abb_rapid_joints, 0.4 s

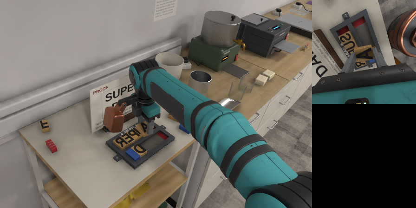R joints 18 2 101 -6 75 -99, 645 -213 106, -1 -10 -99, -99 13 -1, 50. Camera 149 295 759, 53 -59 -61, -68 -73 11
MoveAbsJ [18.0,2.3,100.9,-5.9,75.3,-99.0], vmax, fine, tool0;
g_MoveTo 49.8;

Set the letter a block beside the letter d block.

MoveAbsJ [19.0,1.8,107.8,-6.2,68.1,-110.6], vmax, fine, tool0;
g_MoveTo 39.9;
